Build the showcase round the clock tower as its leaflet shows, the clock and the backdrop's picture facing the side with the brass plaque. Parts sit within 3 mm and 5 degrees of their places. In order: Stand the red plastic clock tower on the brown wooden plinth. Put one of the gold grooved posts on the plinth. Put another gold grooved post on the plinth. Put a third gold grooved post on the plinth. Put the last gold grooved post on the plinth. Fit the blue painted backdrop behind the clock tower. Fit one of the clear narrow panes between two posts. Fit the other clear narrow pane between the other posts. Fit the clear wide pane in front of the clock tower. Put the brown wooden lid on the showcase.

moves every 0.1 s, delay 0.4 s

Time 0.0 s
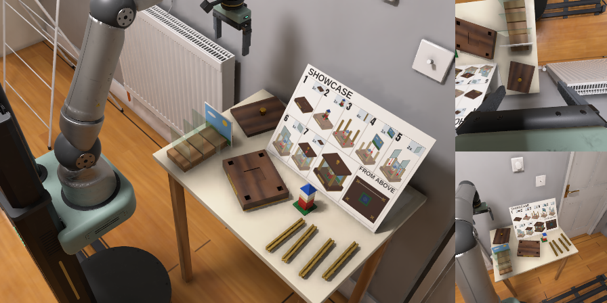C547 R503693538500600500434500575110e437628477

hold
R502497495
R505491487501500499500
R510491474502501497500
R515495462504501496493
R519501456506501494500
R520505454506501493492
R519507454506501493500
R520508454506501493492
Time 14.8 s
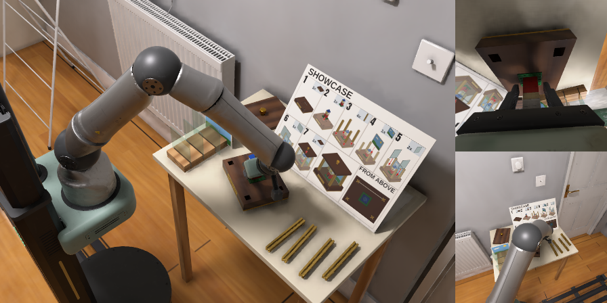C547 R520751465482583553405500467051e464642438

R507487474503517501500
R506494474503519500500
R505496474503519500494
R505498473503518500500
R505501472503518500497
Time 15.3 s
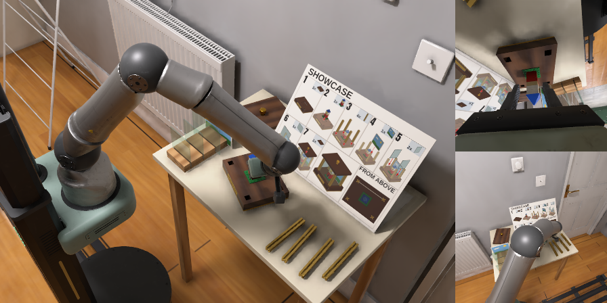C547 R524738453489582556402500480048e458638435

R505502472503519499500
R505503473503519499497
R505505473503519499500
R505507473503519499500e498501494
R504509474503518499500
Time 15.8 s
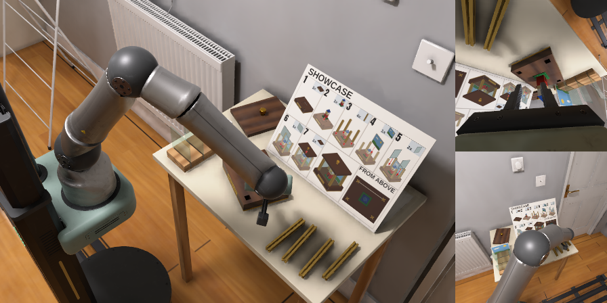C547 R527736438510578561401500515039e453636429

R505511474502518499500
R504514474502519498500
R504516477502519498500
R503517482502516498500
R502517488501513499500
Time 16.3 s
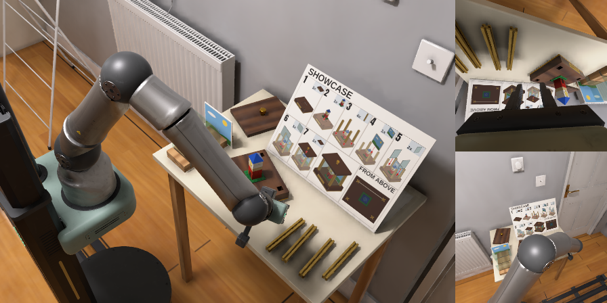C547 R529739424533574558413500549036e451636424

R501515493501508499500
R500511497500504499500
R500506499
R500502501500500500500
hold
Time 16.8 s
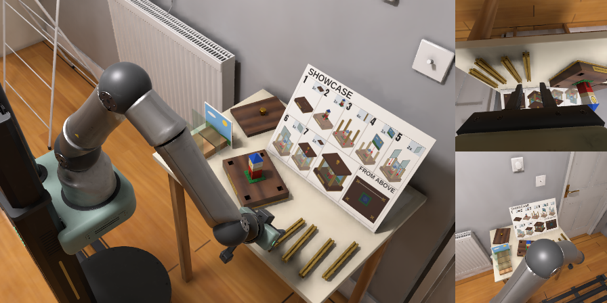C547 R531748412552571547433500574036e451639419

hold
hold
R501510500500499500500
R501520500500498500500
R501523499
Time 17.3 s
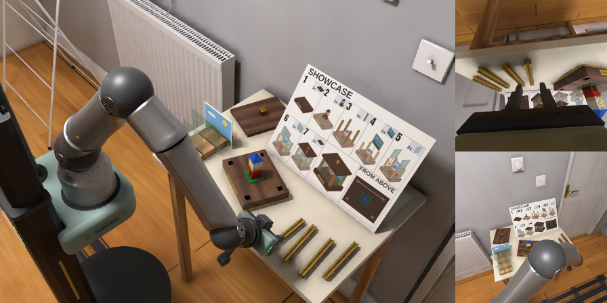C547 R531751411554571546436500576036e451640418

R500521499
R500516499
R500510500
R500505500
hold
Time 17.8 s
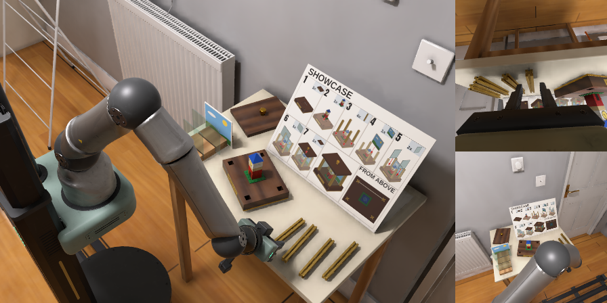C547 R531759411553571547434500575036e455644414

hold
R500499500500500500465
hold
hold
hold
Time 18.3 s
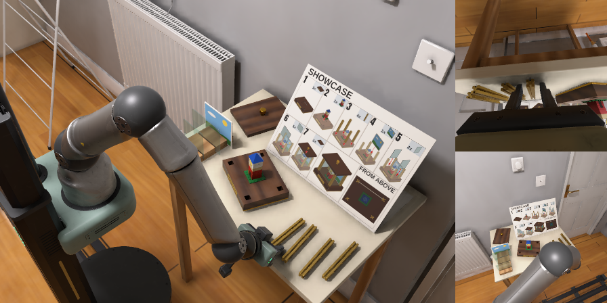C547 R531763411553571547434500575036e457647412

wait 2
R500487502499498502500
R501474504497497503500
R502469507494494506500
R503471510491490509500
R504474514489489510500
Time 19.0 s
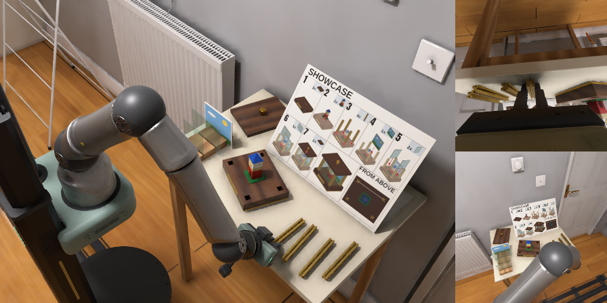C547 R531763411553571547434500575015e457647412

R505476516488489510500
R506478518488488509500
R506480521488488508500
R505481522488489508500
R504482523487489507500
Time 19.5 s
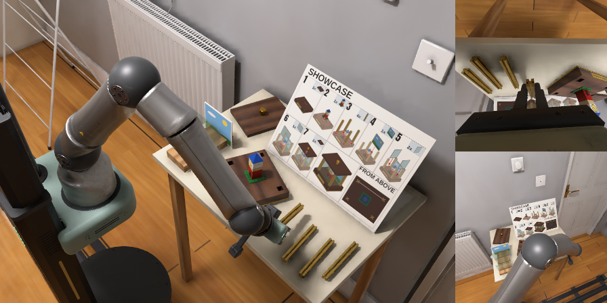C547 R533748416537582543424500566015e454638426

R504484524487489507500
R504485525487489506500
R503486525486489506500
R502487525486489505500
R501488526486489504500
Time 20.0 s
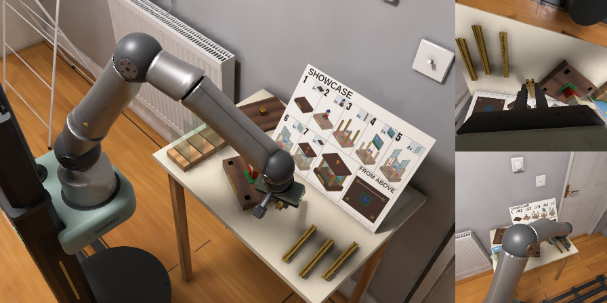C547 R535737427515595527412500548015e455635441

R500488527486489504500
R500489527486488503500
R499490527485488503500
R498491527485489502500
R497491528485489501500
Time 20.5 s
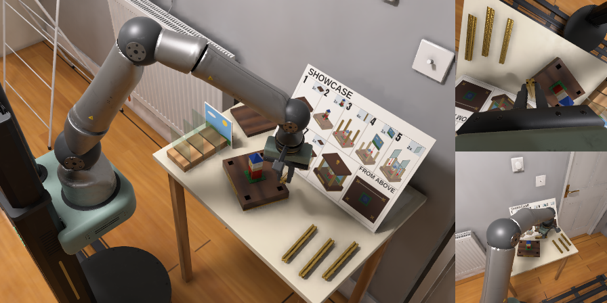C547 R537729441501600503404500528015e455634454

R496492528485489501500
R495493528486489500500
R494494528486489499500
R493494527485489499500
R492496528485489498500
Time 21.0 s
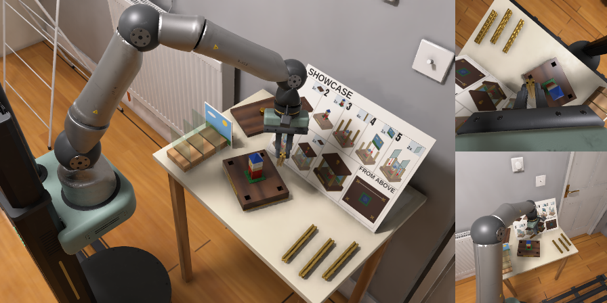C547 R536724456499597475400500506015e453634467

R491498527485489498500
R489498527485489497500
R488501527486489497500
R487506525489491497500
R488511521493494498500
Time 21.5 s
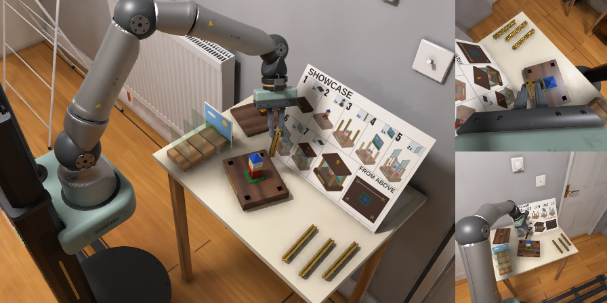C547 R533720471508586449401500485015e448634479

R493512513497497499500
R497510504
R500506500500500500500
R500502500
hold
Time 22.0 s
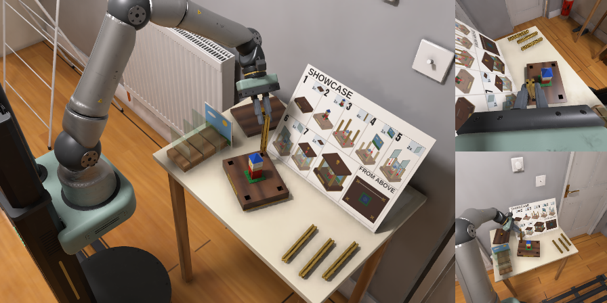C547 R527722485523572434405500468015e443636489

hold
hold
R500503499
R500506499
R500507499
R500506499
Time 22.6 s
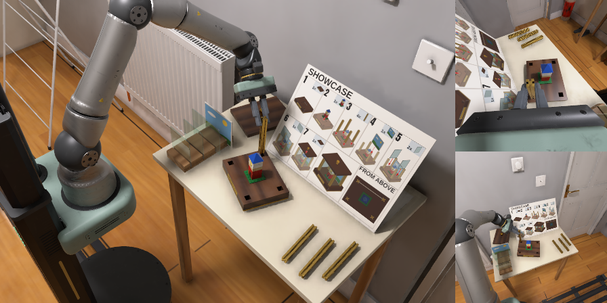C547 R526725486523571434406500467015e444636491

R500506500
R500505500
R500504500
hold
hold
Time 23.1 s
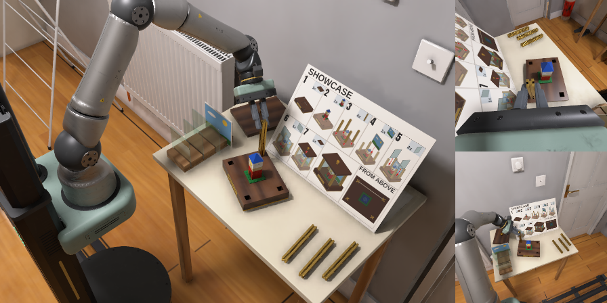C547 R526728486523571434406500467015e444637491

hold
R500504500
R500508500
R500510500
R499509500
R499505500
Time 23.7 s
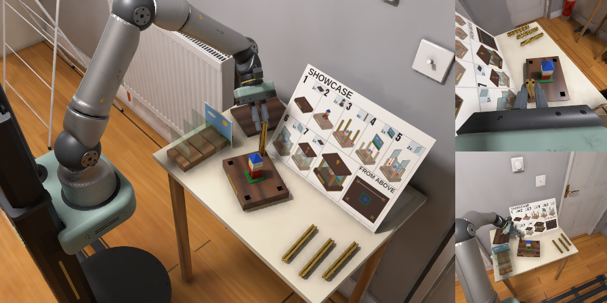C547 R526730486523571434406500467015e445638492

hold
R500501500
hold
R500501500500500500520
hold
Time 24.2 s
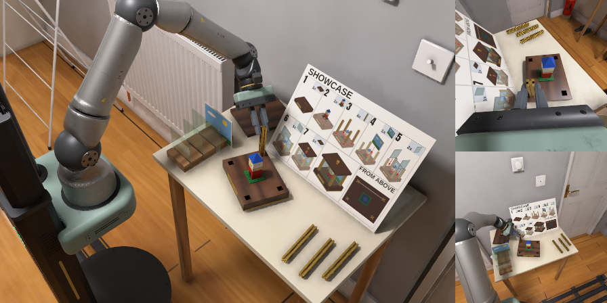C547 R526734486524571433406500467015e446639493

hold
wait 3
R498487505500501500500
R496474509502502501500
R495465509507504502500
R494462505511508504500
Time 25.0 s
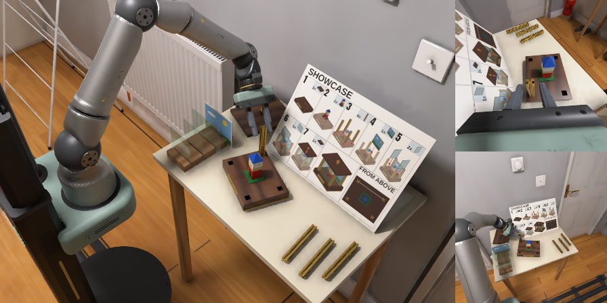C547 R526734486524571433406500467035e446639493

R495464496513510504500
R498471486514510504500
R501480475515510503500
R503489468515511502500
R504496465515511502500
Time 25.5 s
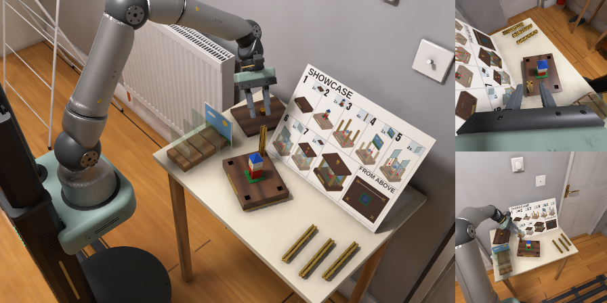C547 R524718489515579441403500475035e442634487

R505502465515510502500
R506505466515510501500
R506508466515510500500
R506510466515510499500
R506510467515511498500
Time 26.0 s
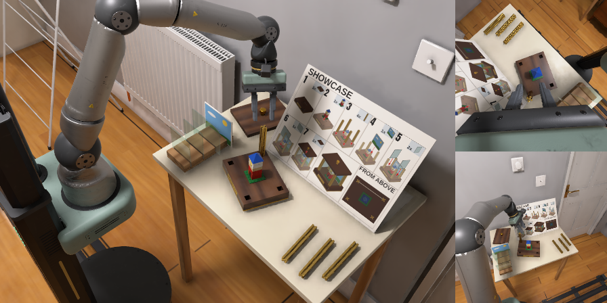C547 R525710474502593464400500495035e440629474

R507511467515511498500
R507513467515510498500
R507514468515510497500
R507514468515510496500
R508515468514510495500
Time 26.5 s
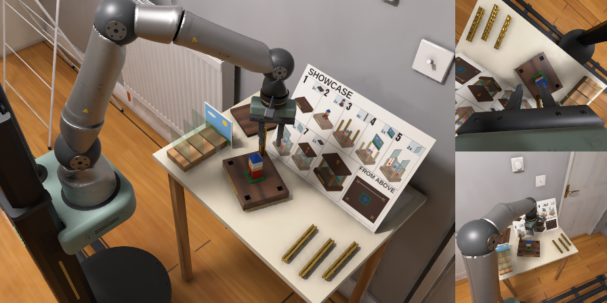C547 R528715455499600492401500515035e442628463

R508516468514511495500
R508516469514511495500
R508517469514510494500
R509518470514510493500e514510477
R509518470514510493500
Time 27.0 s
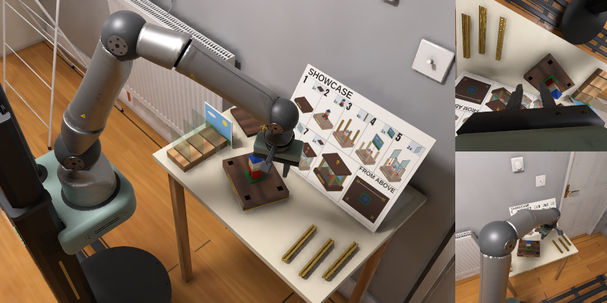C547 R532723437507598520406500534035e448630452

R509519471513510492500
R509520471513511492500
R509522471512511491500
R509524473511510491500
R506525477509508493500
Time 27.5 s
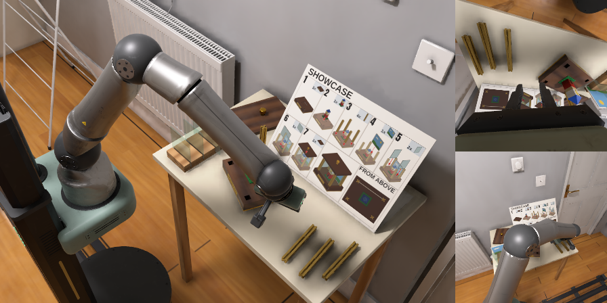C547 R536733420525587542414499552035e455635438

R505524482507505495500
R503519490504503497500
R501513496
R500506500
hold
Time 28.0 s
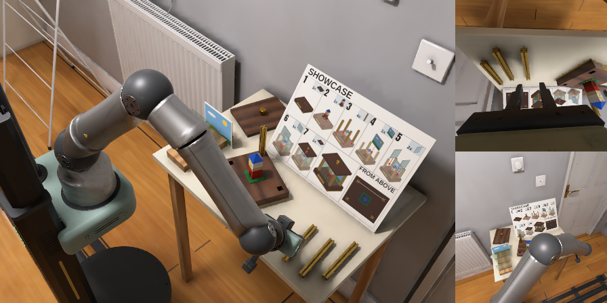C547 R541746406545573552425499566035e460644422

hold
hold
hold
R500510499500500499500
R500520499499501499500
R500524499
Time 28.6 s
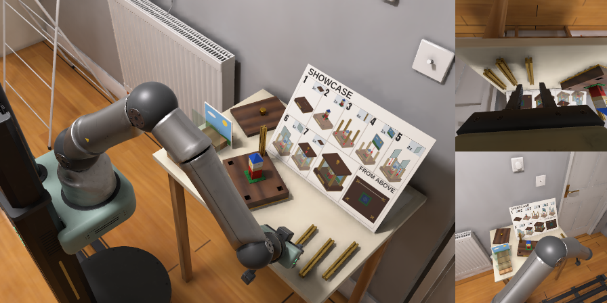C547 R541751404547571553426499567035e463648417

R499522500500500500500
R500517499
R500510500
R500504501
hold
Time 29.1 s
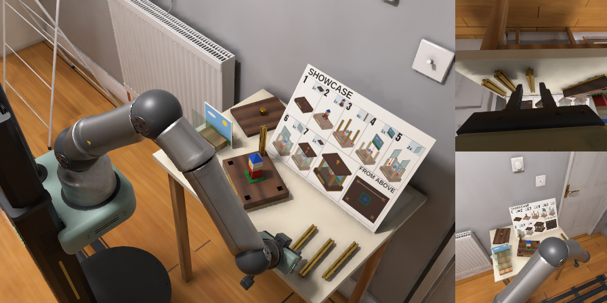C547 R541759404548571552426500568035e465652415

hold
R500500500500500500466
hold
hold
hold
hold
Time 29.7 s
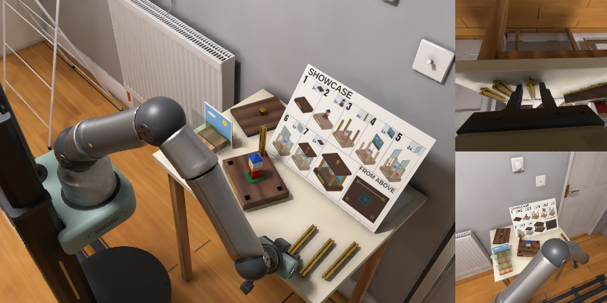C547 R541763404548571552426500568035e466654413

hold
R498487501499499501500
R496474502497497503500
R491468505493494505500
R486470507490492508500
R483472510489490509500
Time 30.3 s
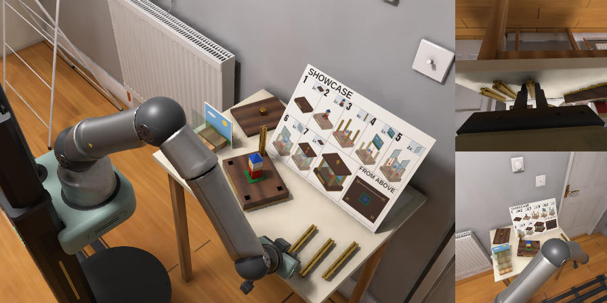C547 R541762404548571552426500568015e466654413

R481475513488489509500
R479478515487490508500
R478479516487490508500
R478481518487489507500
R478483520486489507500
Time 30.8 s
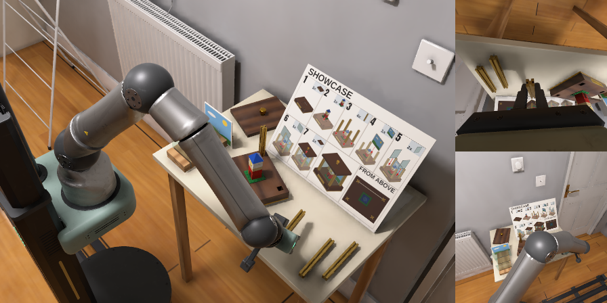C547 R534746408531584545418500557015e461643425

R478484520486490506500
R480485521486490506500
R480486522486490505500
R481487524486489505500
R482488524485489504500
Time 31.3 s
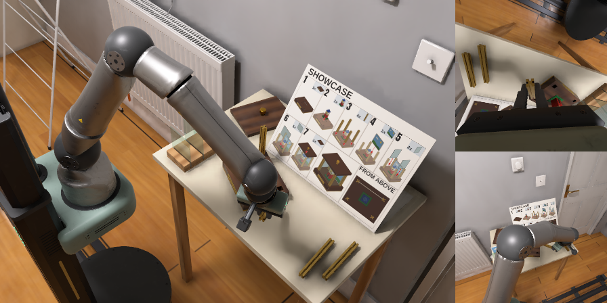C547 R522735418512596526408501539015e451632440

R484489525485490503500
R484489526485490503500
R485490527485490503500
R487491527486490502500
R489492528486490501500
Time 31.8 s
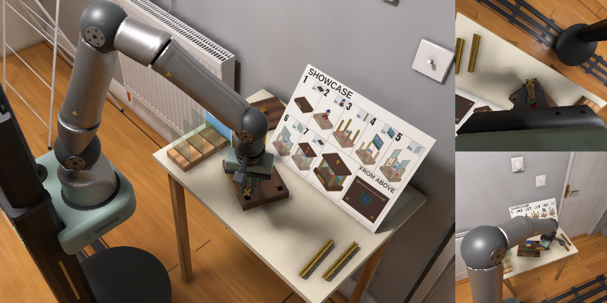C547 R512728430501600500402501520015e438625452

R490492528485490500500
R491493529485490500500
R492494530485490499500
R494495531485490498500
R496496531485490498500
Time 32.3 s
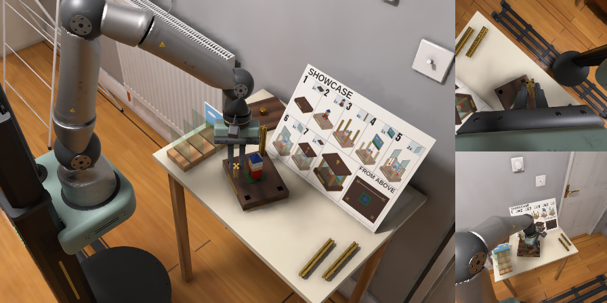C547 R505723445500596472400501501015e427622459

R497497531486490498500
R499499532486489497500
R500502532486490496500
R502507530489493497500
R502511525493495498500
